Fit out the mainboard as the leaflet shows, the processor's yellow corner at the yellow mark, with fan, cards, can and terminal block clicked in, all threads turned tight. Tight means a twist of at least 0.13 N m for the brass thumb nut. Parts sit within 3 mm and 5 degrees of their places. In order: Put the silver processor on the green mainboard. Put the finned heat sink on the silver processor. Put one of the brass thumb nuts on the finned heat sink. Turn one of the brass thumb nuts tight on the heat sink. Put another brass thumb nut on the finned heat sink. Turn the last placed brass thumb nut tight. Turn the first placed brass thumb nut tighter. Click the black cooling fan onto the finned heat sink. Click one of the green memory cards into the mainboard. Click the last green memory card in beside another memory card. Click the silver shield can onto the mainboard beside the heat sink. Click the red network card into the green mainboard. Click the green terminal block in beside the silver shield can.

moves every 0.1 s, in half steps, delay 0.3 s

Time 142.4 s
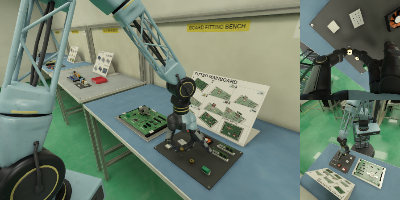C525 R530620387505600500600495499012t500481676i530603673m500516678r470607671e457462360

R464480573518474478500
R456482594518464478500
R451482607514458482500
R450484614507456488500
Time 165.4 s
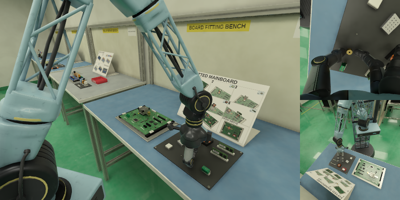C525 R538627377503600504551495586020t500477676i530624657m500520678r470625657e472464347

Rt500501500m500499500
Rt500503499i500498502m500494498r500498502
Rt500507497i500493506m500489495r500494505
Rt500509496m500485493r500493506
Ri500492506m500487494r500492506
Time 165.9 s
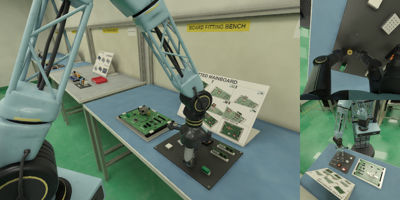C525 R538627377503600504551495586014t500480676i530624657m500517678r470625657e472464347

Rt500509497i500492506m500486495r500492506
Ri500492506r500492506
R500496500i500492505r500492505
R500490500i500492505r500492505
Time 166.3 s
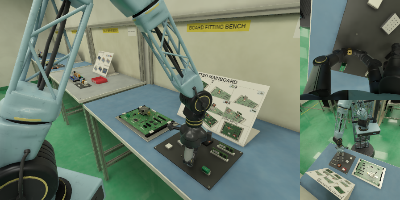C525 R538627377503600504551495586012t500481675i530615664m500515677r470616664e472464347

R500484500i500492505r500492505
R500480500i500492505r500492505
R500474500i500492505r500492505
R500472500
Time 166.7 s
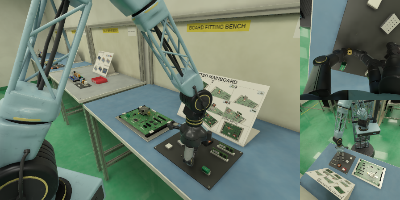C525 R538625377503600504551495586012t500481675i530606671m500515678r470606670e471463347

R500480500
hold
hold
Ri500501499
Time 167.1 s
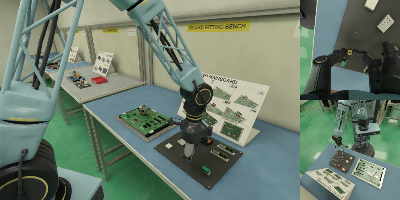C525 R538620376503600504551495586012t500481675i530598675m500515678r470599675e468462345

R498498501
R496482506
R490462516503500496500i500498500
R477446540506500488500
R461442563509500482500i500497501
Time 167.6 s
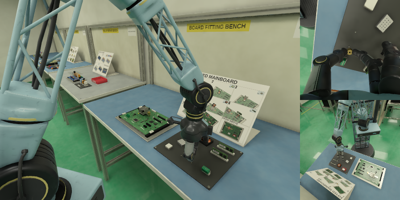C525 R538620377503600504551495586012t500481675i530599675m500515678r470599675e467461345

R449444588512498479500
R442452603515498480500
R440462611515498486500
R437472614514498493500
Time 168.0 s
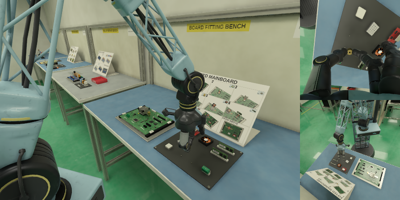C525 R533609386512599509550486586012t500481675i530596675m500515678r470599675e453456341

R439476615511498499500
R439480618508498503500
R439486618509498505500
R439490618509498505500
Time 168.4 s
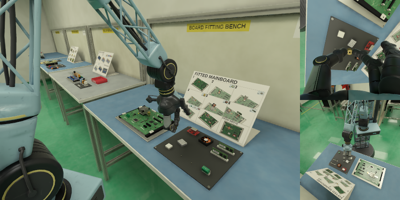C525 R521602409520596519547474584012t500481675i530595676m500515678r470599675e444454341

R439494618509496505500
R437496619508496503500
R439502618508498503500
R439504618507498506500
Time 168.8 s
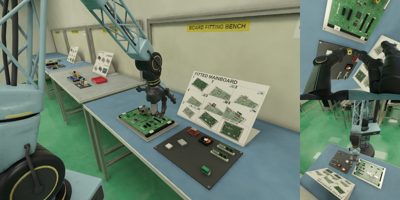C525 R508599434518596524547471583012t500481675i530595676m500515678r470599675e443456349

R439510618503498507500
R440514617497496508500
R442522616487498510500
R445530612479498512500
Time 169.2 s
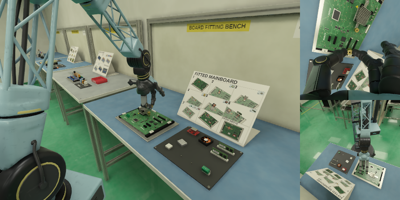C525 R495599458514595528546469583012t500481675i530595676m500515678r470599675e443460362

R452544600474498510500
R459554581474498510500
R475554554483500506500
R488548526493500503500
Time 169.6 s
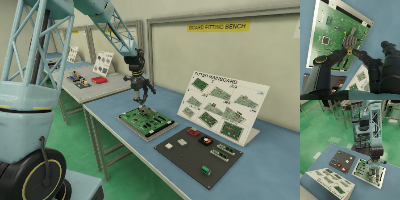C525 R482605481507598517547482586012t500481675i530595676m500515678r470599675e445471384

R496528506
R500512500
hold
hold
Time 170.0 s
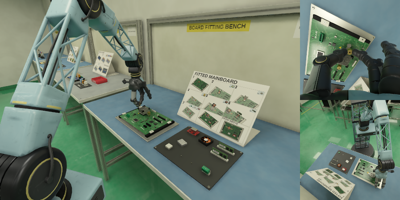C525 R477615491503600505547494588012t500481675i530595676m500515678r470599675e446481396

hold
hold
R500502500
R498506501
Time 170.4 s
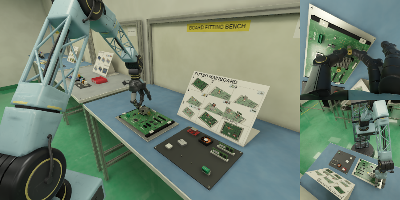C525 R477616491503600506547494588012t500481675i530595676m500515678r470599675e446480396

R498508501
R500506500
R502506499
R500506500
R500506500
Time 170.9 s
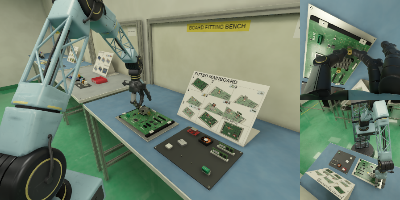C525 R477617491503600506547494588012t500481675i530595676m500515678r470599675e446481396

R500506500
R500506500499502498500
R500506500499508498500
R502504499500538500500
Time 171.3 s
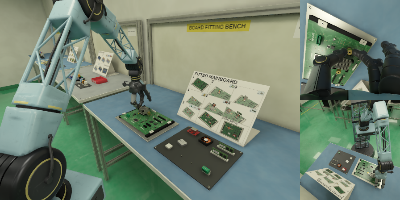C525 R477618491503600506547494588012t500481675i530595676m500515678r470599675e446481397

R502504499501574502500
R500504500500594500500
R500504500499598498500i500499500m500488495
R500504500499574498500t500504499m500494498
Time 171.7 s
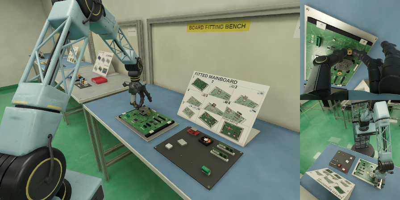C525 R477619491504600505562494578011t500481676i530595676m500515678r470599675e442482399

R500504500500538500500t500499500i500501500m500500501
Ri500501500m500501500
Rt500499500
Rt500499500m500501500
